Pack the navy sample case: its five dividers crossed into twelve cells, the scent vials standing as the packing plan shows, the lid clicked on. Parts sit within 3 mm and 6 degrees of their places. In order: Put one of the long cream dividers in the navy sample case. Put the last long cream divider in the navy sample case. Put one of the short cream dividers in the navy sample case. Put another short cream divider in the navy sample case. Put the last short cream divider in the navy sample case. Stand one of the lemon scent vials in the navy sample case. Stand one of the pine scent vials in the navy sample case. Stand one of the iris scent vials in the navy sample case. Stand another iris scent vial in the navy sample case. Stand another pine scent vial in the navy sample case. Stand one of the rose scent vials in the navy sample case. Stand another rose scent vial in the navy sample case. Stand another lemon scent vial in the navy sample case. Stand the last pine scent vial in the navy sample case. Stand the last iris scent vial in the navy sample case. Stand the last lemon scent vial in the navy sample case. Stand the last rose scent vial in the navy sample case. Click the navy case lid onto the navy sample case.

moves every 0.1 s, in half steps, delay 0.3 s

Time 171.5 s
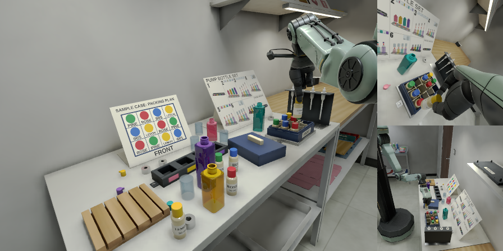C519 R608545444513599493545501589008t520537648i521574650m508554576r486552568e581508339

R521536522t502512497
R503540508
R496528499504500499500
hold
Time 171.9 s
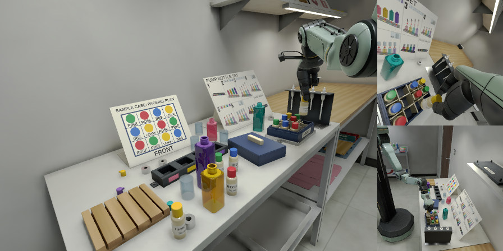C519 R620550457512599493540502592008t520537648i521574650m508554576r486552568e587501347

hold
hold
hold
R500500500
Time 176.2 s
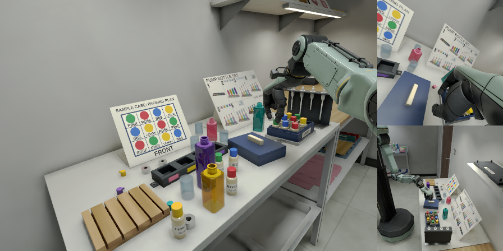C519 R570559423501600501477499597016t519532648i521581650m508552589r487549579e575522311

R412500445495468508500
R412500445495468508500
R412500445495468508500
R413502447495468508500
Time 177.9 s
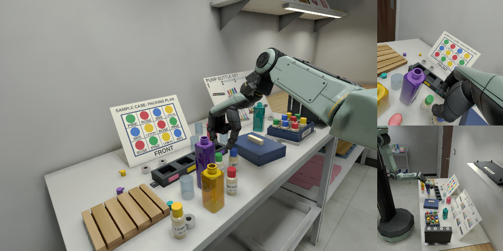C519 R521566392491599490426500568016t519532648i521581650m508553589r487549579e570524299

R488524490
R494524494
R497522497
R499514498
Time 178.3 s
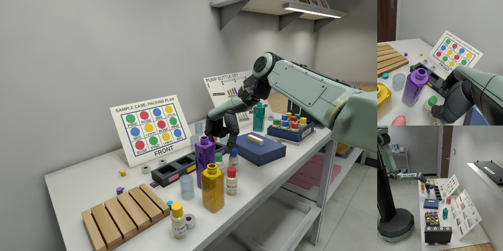C519 R519569390491599490426500568020t519529648i520583650m508553590r487549579e570525296

hold
hold
hold
Rt500503500i500496500
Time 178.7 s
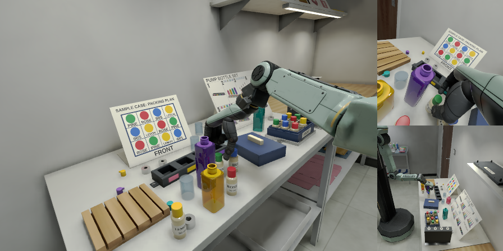C519 R518573390491599490426500568020t519529648i520583650m508553590r487549579e570525296

Rt500504500i500495500
Rt500504500i500495500
Rt500503500i501495500
Rt500503500i501495500
Rt500503500i501495500
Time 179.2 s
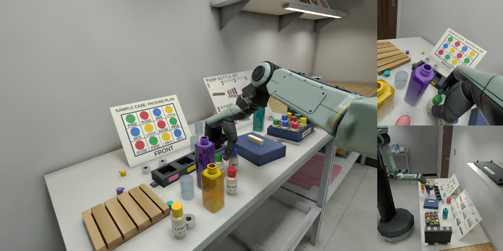C519 R518573390491599490426500568015t519532648i520580650m508553590r487549579e570525296

Rt500503500i500495500
Rt500501500i500497499
Rt501506499i501493498m500500498r500500498
Rt501511497i502489496m500499496r500500496
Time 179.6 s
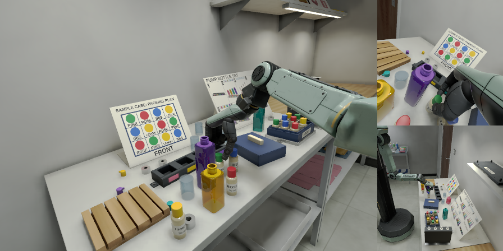C519 R518573390491599490426500568010t519535648i521575651m508553590r487549579e570525296

R500490500t501512496i502489496
R500470500t501513496i502488496m500500496r500500497
R498452513500504500500t501513497m500500496r500500497
R493444534501510502500m500500496r500500497
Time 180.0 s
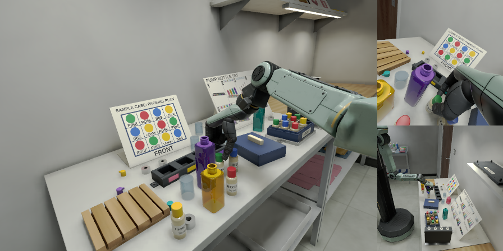C519 R518572390491599490426500568008t519536648i521573650m508552586r487549576e570525296

R503446556501518502500m500500496r500501497
R523454577501524502500m500500496r500501497
R550462580501528502500
R572468570500528500500m500500497r500501497
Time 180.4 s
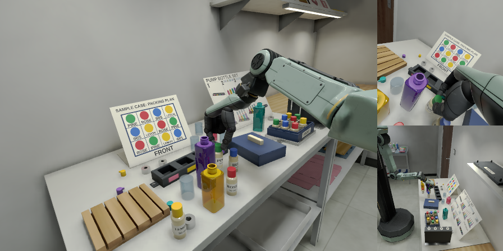C519 R517563395489599491430499572008t519536648i521573650m508552582r487549573e568524301

R587476558500526500500
R593480551502526499500t502512497m500501498r500501498
R595480546501528497500
R595482544499526498500
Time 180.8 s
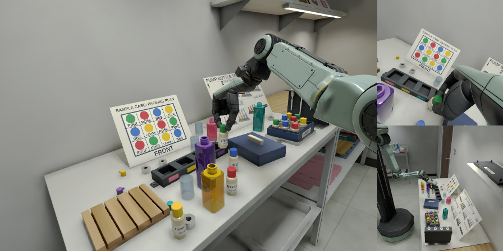C519 R532554412486599493448499586008t519536648i521573650m508552577r487551569e570522311

R595482546499526498500
R597484546499526498500
R599484543501526497500
R599486543501526497500
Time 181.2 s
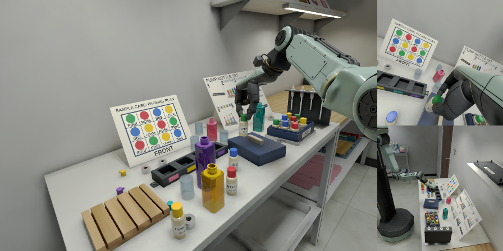C519 R551551422485599495464499593008t519536648i521573650m508553576r487551568e574520316

R597486544501526497500
R597486544499526498500
R597488544499526498500
R597488544501526497500
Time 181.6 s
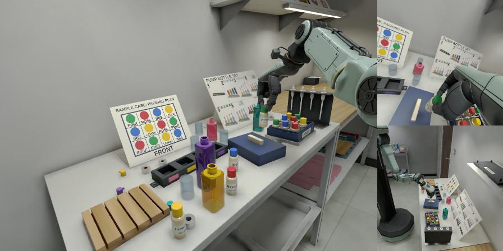C519 R575547433485599499486499599008t519536648i521573650m508553576r487551568e580517323

R597492544501526497500
R597496544499526498500
R586508539500524500500
R568522530501520497500
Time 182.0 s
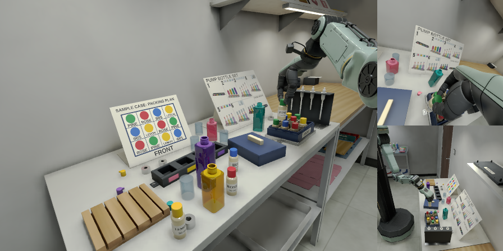C519 R597545443486599501506500600008t519536648i521573650m508553576r487551568e586512332

R540536517501512497500
R515544507
R500536500
R497518499
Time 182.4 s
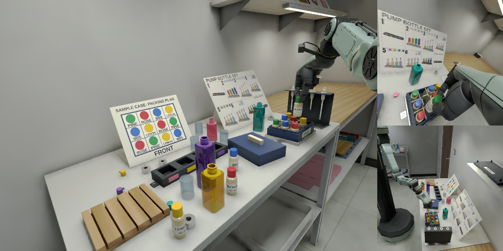C519 R612549450486599502520501598008t519536648i521573650m508553576r487551568e592508338

R497504499
R497500499502502499500
hold
R500500500500500500500
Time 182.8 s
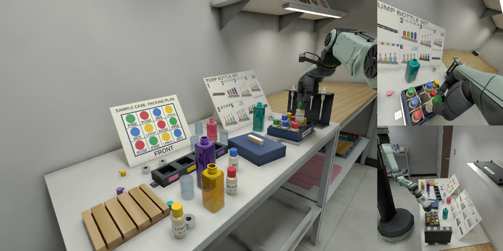C519 R613554450486599503521500598008t519536648i521573650m508553576r487551568e592508337

R501504502498500501500
R501514504496500499500
R499530504496500499500
R499544503
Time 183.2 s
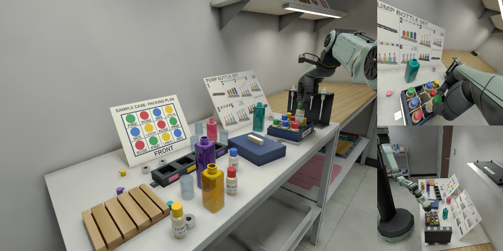C519 R613554450486599503521500598008t519536648i521573650m508553576r487551568e591508337

R500552500
R500556500
R500550500
R499540498
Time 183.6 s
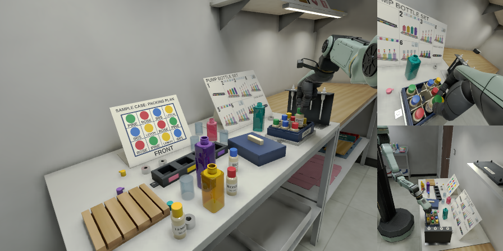C519 R613564450486599500521503598008t519536648i521573650m508553576r487551568e592507338

R499524498
hold
hold
R500502500t502510498i501491498r500501500
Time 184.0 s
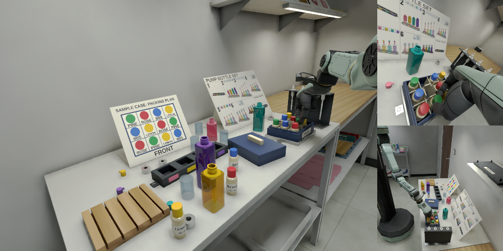C519 R613572450486599500521503598008t519536648i521573650m508553576r487551568e592507338

Rt500503499i500497499r500501500
Rt500499500i500500499r500499500
Ri500500499r500499500
Rt500499500i500501500
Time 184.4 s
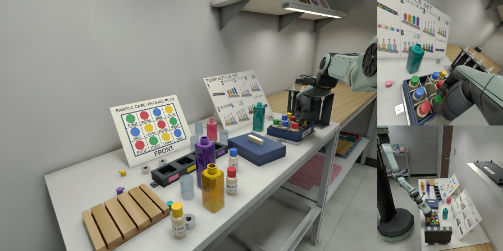C519 R613572450486599501521502598009t519536648i521574650m508553576r487552568e592507338

Rt500499500
Rt500497500i500503500
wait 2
Rt501500500i499502500m500499505r500499505
R500496500m500498508r500499506
